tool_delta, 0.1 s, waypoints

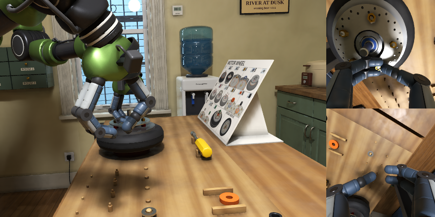R -76 116 413, 0 100 0, -81 0 -59, 16, tips 0 -17 130, 12 16 131, -12 16 131. L -99 179 740, 0 100 0, 92 0 -40, 0, tips 0 8 128, 12 -4 129, -12 -7 130. Base. Camera 284, -1 18 98, 100 4 0

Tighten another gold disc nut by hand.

R499500499501500498501t500501500i500500500m500500500 L502497497500500442511t500506502i500491502m500493501 B500500500
